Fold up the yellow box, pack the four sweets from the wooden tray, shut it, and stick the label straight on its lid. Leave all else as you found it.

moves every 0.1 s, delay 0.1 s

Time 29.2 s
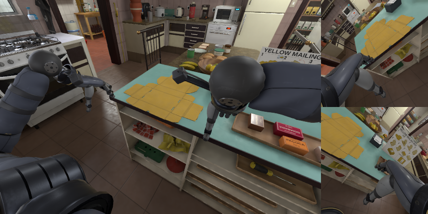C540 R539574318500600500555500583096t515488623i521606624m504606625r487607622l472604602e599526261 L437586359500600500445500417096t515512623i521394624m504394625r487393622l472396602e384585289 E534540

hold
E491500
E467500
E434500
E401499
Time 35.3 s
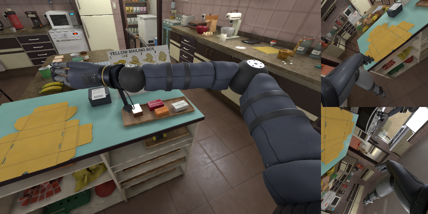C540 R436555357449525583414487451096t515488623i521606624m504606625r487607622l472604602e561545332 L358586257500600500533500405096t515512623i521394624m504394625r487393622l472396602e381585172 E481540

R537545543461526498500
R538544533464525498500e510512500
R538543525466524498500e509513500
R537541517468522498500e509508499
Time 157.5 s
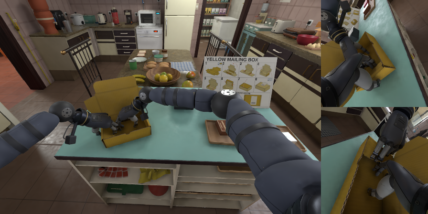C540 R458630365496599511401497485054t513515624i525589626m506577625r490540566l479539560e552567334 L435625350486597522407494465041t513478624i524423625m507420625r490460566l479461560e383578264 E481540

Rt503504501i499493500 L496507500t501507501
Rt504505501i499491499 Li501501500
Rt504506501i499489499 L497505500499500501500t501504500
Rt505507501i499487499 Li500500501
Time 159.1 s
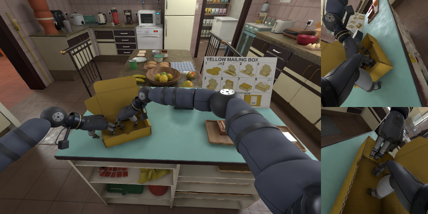C540 R458630365497599511401499485046t514515625i524575625m506577625r490540566l479539560e552567334 L433625348498597526407507465051t515486624i524419625m507420625r490460566l479461560e380582259 E481540

Rt507512499i500496500 L498503503i499506499
Rt507513498
hold
Ri500497500
Li500506500
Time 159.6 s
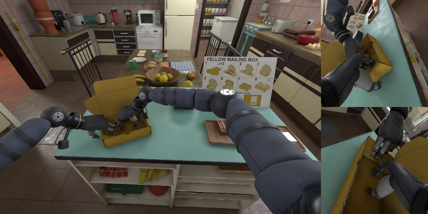C540 R457630365496599511401498485043t516519624i524576625m506577625r490540566l479539560e552567334 L433625348498597525407507465050t515486624i524420625m507421625r490460566l479461560e380582259 E481540

hold
L497502502501500496500
Rt503506500i500498500 L496501502502500492500e496504492
Rt502504501 L495501502503500491500
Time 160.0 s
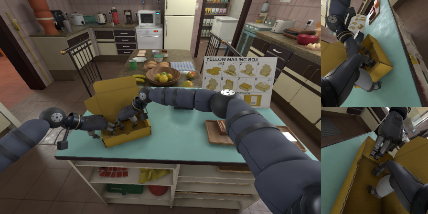C540 R457630365496599511401497485039t518522623i524575625m506577625r490540566l479539560e552567334 L434625348503596527407513466050t515486624i524421625m507421625r490460566l479461560e379583257 E481540

Rt502503501i499498500 L495501502503500490500i499505500
Rt501502501i499499500 L496502502503500490500
Rt501501501 L496502502503499490500
Rt501500501 L496502502503499490500
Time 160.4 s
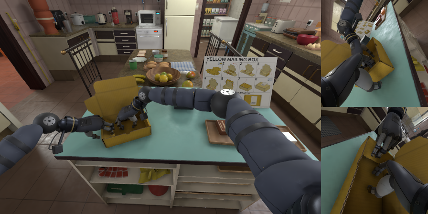C540 R458630365497599511401498485039t517522624i523575625m506577625r490540566l479539560e552567334 L433624348517593532410528467050t515486624i524421626m507421625r490460566l479461560e379587253 E481540

Rt501498501i501499501 L495502502503500490500
Rt501497501i501500501 L495502502504500490500
Rt500497501 L496503502504500490500i500504499
Rt499496501 L496503503502500493500
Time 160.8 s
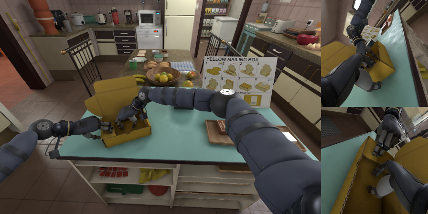C540 R457630365496599511401498485039t517521624i523574625m506577625r490540566l479539560e552567334 L433623348531587538415543469050t515486624i524421626m507421625r490460566l479461560e380593249 E481540

Rt499495501i501502500
Ri501503500 L498502503498499504500
Rt498494501 L499502503496499509500i499505499
Rt498493502i501504501 L499503503495500511500
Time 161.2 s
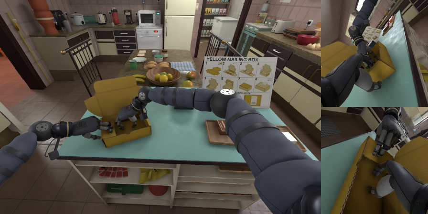C540 R457630365497599511401499485040t517521624i523574625m506577625r490540566l479539560e552567334 L433623348527589536414539468050t515486624i524421625m507421625r490460566l479461560e380591251 E481540

Rt498492502 L500503503495500512500
Rt497491502 L500503503495500513500e498482511
Rt497490501i502505501 L500504503495500512500
Rt497489500 L500504504496500508500
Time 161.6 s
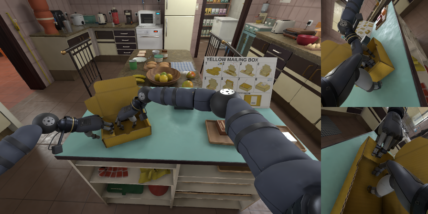C540 R457630365497599511401499485040t516521625i523575626m506577625r490540566l479539560e552567334 L433624348510595530408521466049t515486624i523422625m507421625r490460566l479461560e379584255 E481540

Rt497489500i502506500 Li500503500
Rt496488500
L499503503500500500500i500501501
Rt496488501i501507501
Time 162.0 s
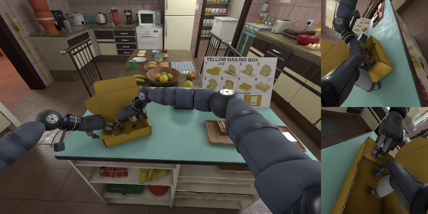C540 R457630365497599511401498485042t516520624i524575625m506577625r490540566l479539560e552567334 L433624348508595529408518466049t515486624i523423625m507421625r490460566l479461560e379584256 E481540

Rt496487501 L499503503
Li500501500
Rt496486501i501507501 Li501500500
hold
Ri501508501
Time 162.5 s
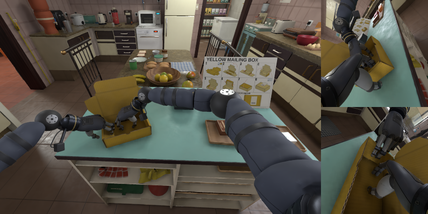C540 R457630365497599511401498485042t515519624i524576625m506577625r490540566l479539560e552567334 L433624348508595529408518466049t515486624i524422626m507421625r490460566l479461560e379584256 E481540

Rt496485501 Li500499500
hold
hold
Rt496484500
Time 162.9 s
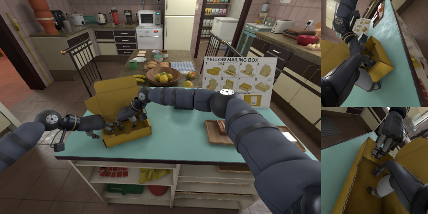C540 R457630365497599511401498485043t515519625i524577626m506577625r490540566l479539560e552567334 L433624348508595529408518466050t515486624i524421625m507421625r490460566l479461560e379584256 E481540

Rt496484500i502507500
Rt496483500
hold
Rt496483500
hold
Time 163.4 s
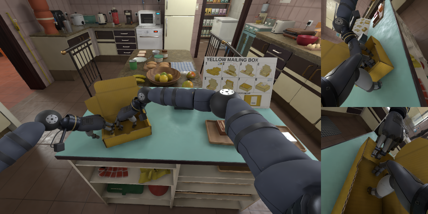C540 R457630365497599511401498485045t515518624i524578625m506577625r490540566l479539560e552567334 L433624348508595529408518466050t515486624i524421625m507421625r490460566l479461560e379584256 E481540

Ri500504501
Rt496483500
hold
hold
Rt497483500i500504500
Ri500503500
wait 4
Ri500502500
hold
Rt498483499
hold
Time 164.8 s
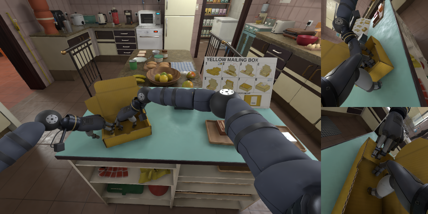C540 R457630365497599511401499485045t514517624i524578625m506577625r490540566l479539560e552567334 L433624348508595529408518466050t515486624i524421625m507421625r490460566l479461560e380584256 E481540

Ri501501501
hold
Rt500489500
Rt501493501i500500501
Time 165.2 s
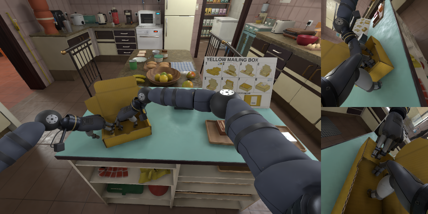C540 R457630365496599510401497485053t513510623i524578625m506577625r490540566l479539560e552567334 L433624348508595529408518466050t515486624i524421625m507421625r490460566l479461560e379584256 E481540

Rt501496501
Rt502499501i499499501
Rt502502501
Rt502505500i499498500
Rt503506500i499497500
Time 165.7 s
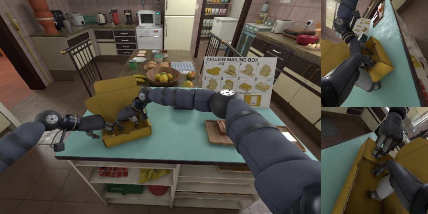C540 R457630365496599510401497485056t513508624i524580626m506577625r490540566l479539560e552567334 L433624348508595529408518466050t515486624i524421625m507421625r490460566l479461560e379584256 E481540

Rt503508500i499496500 Li499500499
Rt503509500i499495500
Rt504511500i499494500
Rt504512500i499493500 Li500501500
Rt504514500i499492500 Li501501501
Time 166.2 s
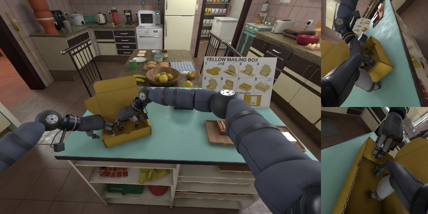C540 R457630365496599510401497484055t513509624i524581626m506577625r490540566l479539560e552567334 L433624348508595529408518466050t515486624i523420624m507421625r490460566l479461560e379584256 E481540

Rt505515500i498491500
Rt505517500i498490499
Rt505518499i498489499
Rt505519499i498488499
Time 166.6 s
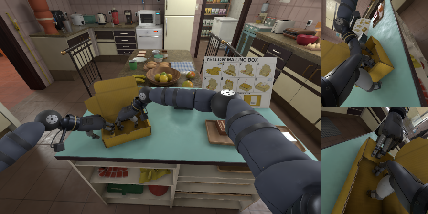C540 R458630365496599511401498485053t514511624i524580626m506577625r490540566l479539560e552567334 L433624348508595529408518466050t515486624i524421625m507421625r490460566l479461560e379584256 E481540

Rt505519499
Rt505518499i499490499
Rt504516498
Ri500493499
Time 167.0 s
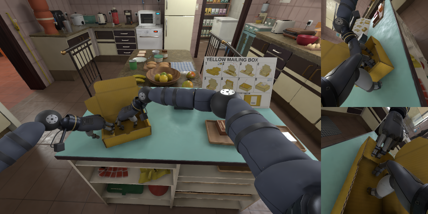C540 R458630365497599511401499485041t516520624i522574625m506577625r490540566l479539560e552567334 L433624348508595529408518466050t515486624i524421625m507421625r490460566l479461560e379584256 E481540

Rt502510499i501496500
Rt502507500i501497500
Rt501504500i501499500
Rt500500501i501500500
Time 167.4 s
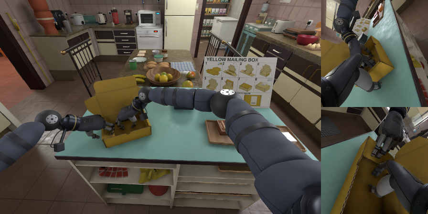C540 R457630365496599511401498485032t517527623i523572625m506577625r490540566l479539560e552567334 L433624348508595529408518466050t515486624i524421625m507421625r490460566l479461560e379584256 E481540

Rt500497501i501501501
Rt499494502i501502501
Rt499492502i501503501
Rt498490502i501504501 Li500501500
Rt498487502i501505501
Rt498485502i502506501
Rt497483502i502508501
Rt497481502i502509501
Rt497480501i502510501
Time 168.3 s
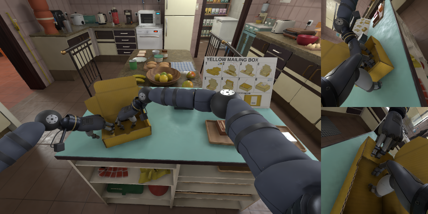C540 R457630365496599511401498485033t517527623i523572625m506577625r490540566l479539560e552567334 L433624348508595529408518466050t515486624i524421625m507421625r490460566l479461560e379584256 E481540

Rt497478501i502511501
Rt496477501
Rt497478501i502511501
Rt497480501i502510501
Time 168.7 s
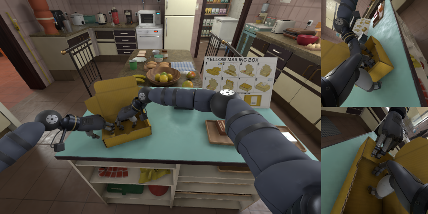C540 R457630365496599511401498485043t515518623i524576625m506577625r490540566l479539560e552567334 L433624348508595529408518466050t515486624i524421625m507421625r490460566l479461560e379584256 E481540

Ri501509501
hold
Rt499488501
Rt500491501i501506502
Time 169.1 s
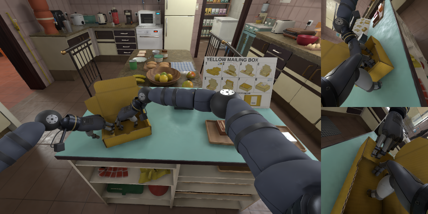C540 R457630365496599511401498485054t513509624i524579625m506577625r490540566l479539560e552567334 L433624348508595529408518466050t515486624i524421625m507421625r490460566l479461560e379584256 E481540

Rt500494501
Rt501498500i501505501
Rt501501500i501504501
Rt502503500
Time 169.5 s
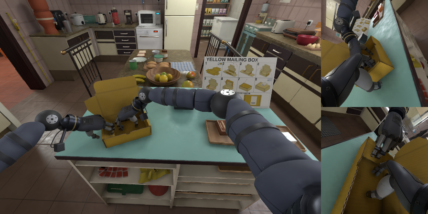C540 R457630365496599511401497485056t513507625i524579626m506577625r490540566l479539560e552567334 L433624348508595529408518466050t515486624i524421625m507421625r490460566l479461560e379584256 E481540

Rt502505500i500503500
Rt502506500i500502500
Rt503508500i500501500
Rt503509500
Rt504511500i500499500
Rt504512500i500498500
Rt504514500i499497500 Li501501501
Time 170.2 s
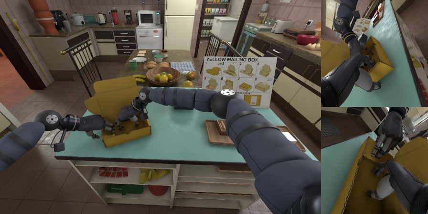C540 R458630365496599511401498485056t513509624i524582626m506577625r490540566l479539560e552567334 L433624348508595529408518466050t515486624i524421625m507421625r490460566l479461560e379584256 E481540

Rt504515500i499495500
Rt505517500
Rt505518499i499493500
Rt506519499i499492500
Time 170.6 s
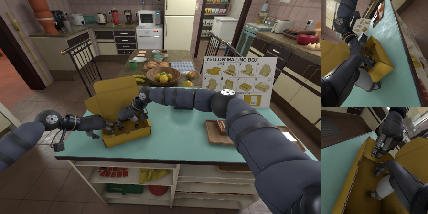C540 R458630365497599511401498485055t513509625i524582626m506577625r490540566l479539560e552567334 L433624348508595529408518466050t515486624i524421626m507421625r490460566l479461560e379584256 E481540

Rt506521498 Li500500499
Rt506520498i499491499
Ri499490499 Li499500499
Rt505516498i499489499
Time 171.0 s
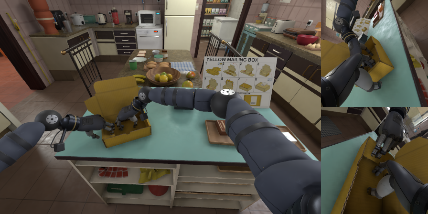C540 R458630365497599511401498485044t516519624i524579625m506577625r490540566l479539560e552567334 L433624348508595529408518466050t515486624i524421625m507421625r490460566l479461560e379584256 E481540

hold
Rt503509499
Rt502505500
Rt501501500
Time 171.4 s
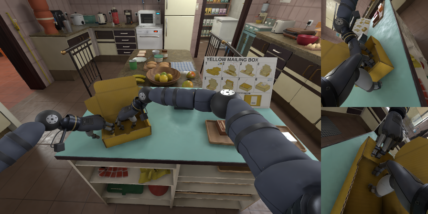C540 R457630365496599511401497485033t517527623i523574625m506577625r490540566l479539560e552567334 L433624348508595529408518466050t515486624i523421625m507421625r490460566l479461560e379584256 E481540

Rt501499501i500496500
Rt500497501i500497500
Rt500495501 Li501501501
Rt500493501i500498500
Rt499491502i501499501
Rt499490502i501500501 Li500501500
Rt499489502i501501501
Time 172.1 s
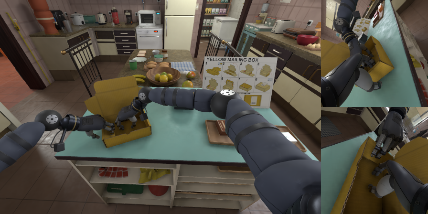C540 R457630365496599511401497485035t517525623i523572625m506577625r490540566l479539560e552567334 L433624348508595529408518466050t515486624i524421626m507421625r490460566l479461560e379584256 E481540

Rt498487502i501503501
Rt498486502i501504501
Rt498484502i501505501
Rt497483502
Rt497482502i502507501
Rt497480502i502508501 Li500501499
Rt496479502i502509501
Rt496478501i502509501
